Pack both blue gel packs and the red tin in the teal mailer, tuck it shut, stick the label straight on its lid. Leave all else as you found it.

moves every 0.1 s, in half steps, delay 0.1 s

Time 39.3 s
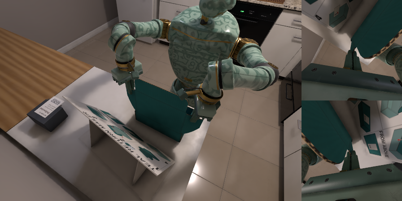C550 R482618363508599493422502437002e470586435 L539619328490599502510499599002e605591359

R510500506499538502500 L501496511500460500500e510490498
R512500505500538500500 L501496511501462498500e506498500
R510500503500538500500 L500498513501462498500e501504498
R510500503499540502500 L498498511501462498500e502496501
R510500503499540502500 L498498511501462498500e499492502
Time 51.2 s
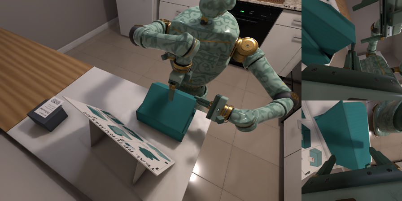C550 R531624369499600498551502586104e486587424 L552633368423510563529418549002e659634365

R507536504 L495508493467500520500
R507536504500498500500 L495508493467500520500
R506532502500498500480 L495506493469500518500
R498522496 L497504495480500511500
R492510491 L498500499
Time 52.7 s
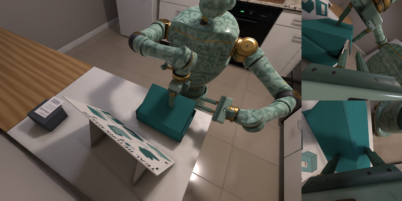C550 R531634368499600498550502586084e485594422 L558635363420515558543446573026e664633368

L458512435463498500500
L457512434462498499500
R498500499499500502500 L457512434462498499500
L455512433462496499474
L455514433460496500500
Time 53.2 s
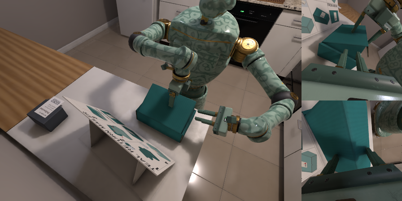C550 R531634368499600498550502586084e485594422 L550638346420532550542471586026e652630361

L455512433460498500500
L454512434462498499500
L451514440462496499500
L444518457460496500500
L434520478460496500500
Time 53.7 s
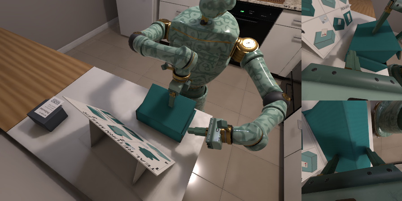C550 R531634368499600498550502586084e485594422 L538642328419547535541502591000e637626356

L424524509463496500500
R498500499499500502491 L423528534466496500500
R498502496495498503500 L454526542479498500500
R495504493489498507489 L489520538489500501500
R495504490485500508500 L505512522
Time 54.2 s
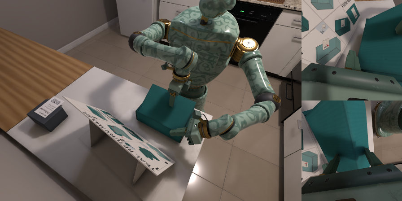C550 R531635367498600497550504586076e485594422 L522648331419555519539529587000e629628356

R493504489485500508500 L503510515501500498500
R495508493484500510500 L499510510
R500514500482500511500
R502518504484500510500
R503520505486500507500
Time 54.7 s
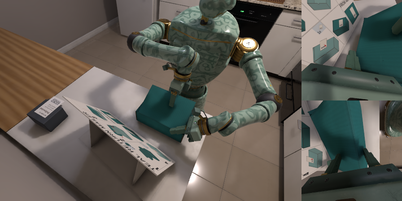C550 R531637367490598484549519585068e483595423 L522648333418555516538531587000e632628356

R503520505
R503518505499500502528
R510514513504500498500
R513512522507500495508
R510516519
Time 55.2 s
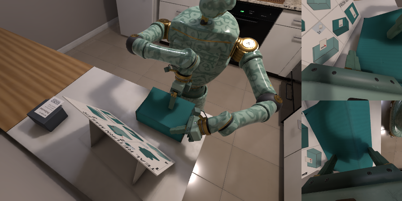C550 R532641369488597480548523584096e481598423 L522648333418555517539531587000e632628356

R505524510499500502497
R503530505495500503500
R502532504495500503500
R500530503
R500524503
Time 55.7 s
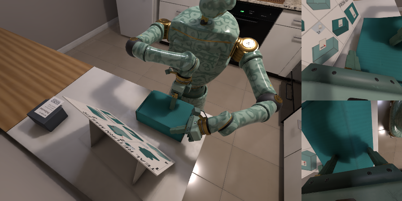C550 R534648371488597479548525584092e480603424 L522649333418555517539531587000e632628356

R500520503
hold
hold
hold
R499486502510500495500 L499504504500502500500
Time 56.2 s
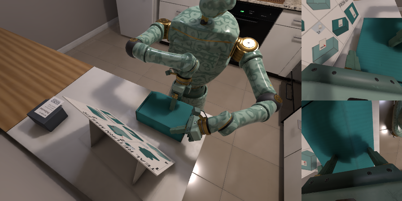C550 R534649371486596476548528583093e480603424 L522649333418555517538531587000e632629356

R499456502514500493511 L501498498
R500432497513500490500 L508490481506500500500
R500426497512500492500 L519480466515498497500
R497424495512500492500 L529478467525496495500
R495424496514500493500 L539480476532496493500
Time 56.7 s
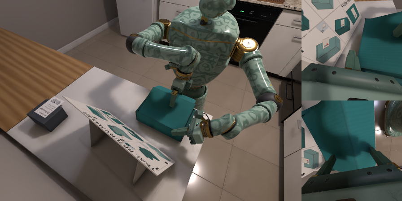C550 R533637371491598485549518585104e482596424 L524647329419555519539526588000e631627356

R495422496512500495500 L543482484533496492500
R497422495510500495500 L542482488535496493536
R494424495511500493500 L538482498535498493500
R495430496511500493500 L536482507536498492500
R497454497 L534484516536496492500
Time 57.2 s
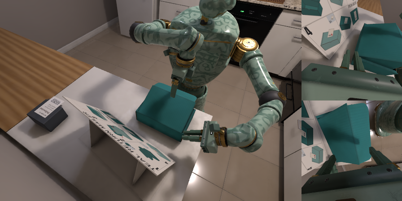C550 R532617370498600496549505587104e488582425 L535642325421552533536495593028e632623355

L530484523535496493500
L526484531535498493500
L524484536536498492500
L527484539536496492500
R502498501 L527482539535496493500
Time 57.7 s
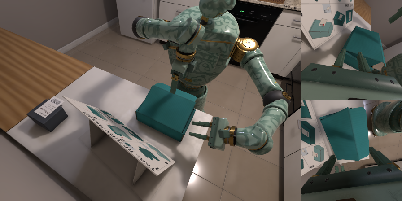C550 R532612369499600499549502587104e490578425 L543638331423544547531462587036e637623356

L527482539535498493500
L524484539535498493500
L524482539535498493500
L524482539536496492500
L524482539538496493500
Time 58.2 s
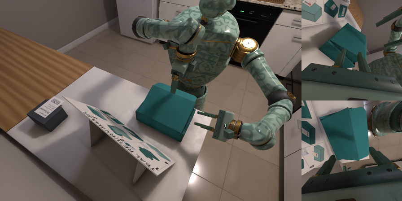C550 R532611369499600499549502587104e490578425 L549633341424532557525434571036e645626358

L526482538536498494500
L526482538535498493500
L526482538535498493500
L526482538535496493500
L526482538536496492500e540498518
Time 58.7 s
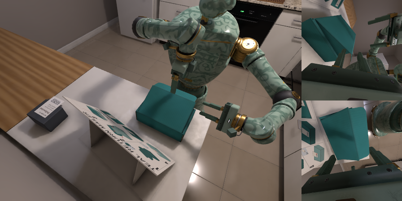C550 R532611369499600499549502587104e490578425 L556629351424518562517413546036e655629362

L524482536536498492500
L523482535534498495500
L513490522521498497500
L506496508
hold
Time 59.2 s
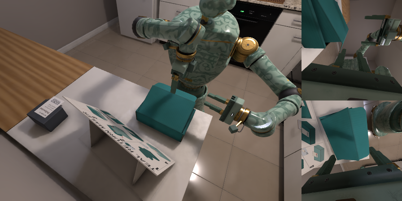C550 R532611369499600499549502587104e490578425 L562625360422504563511402519036e664629367

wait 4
L500498503
hold
hold
hold
L504526517489500507500
L505554534478500513500
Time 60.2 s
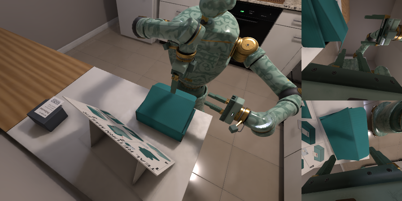C550 R532611369499600499549502587104e490578425 L562624360422504563511402519036e664629367

L500562540474500515500
L492554538477500512500
L477534533486500507500
L467516529
L461504527
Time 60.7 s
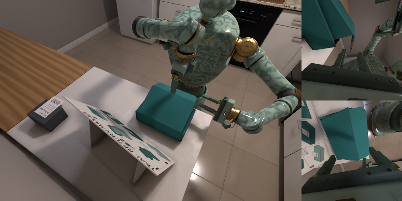C550 R532611369499600499549502587104e490578425 L560637369422507562521409536036e667634370

L464498524
L477498515499500502500
hold
hold
L502498501500500500464
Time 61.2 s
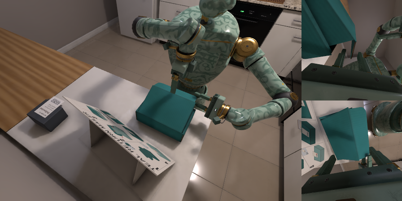C550 R532611369499600499549502587104e490578425 L553638374422507562522409537036e662636368

hold
hold
hold
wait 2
R499500502 L500498500
R499508502 L498488496
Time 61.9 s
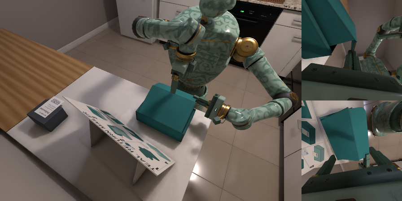C550 R532611369499600499549502587104e490578425 L553638374422507562521409536002e662636368

R498516499 L495478493
R498520499 L494474492
R500522500501500498500e494524492 L493474489
R498522499 L493474489499500502500
R498520499 L493476489
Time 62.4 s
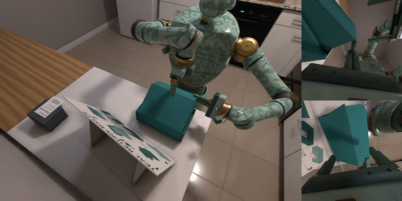C550 R532616369500600499549501587104e489581424 L551633371422507562521409536002e661635367

L497484495
R502502504
hold
hold
R500514500 L498504499485500508500
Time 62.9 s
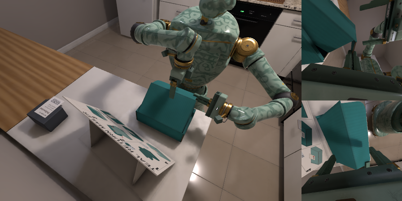C550 R531618369500600499549501587104e488584424 L551630370422507562521409537002e659634366

R500528500 L495510496471500515500e498498499
R500534500500502500500 L495512493466500518500e497498500
R500532500 L495512493466500518500e497502500
R502534501 L495510493467500520500
R502536501 L495510493467500520500
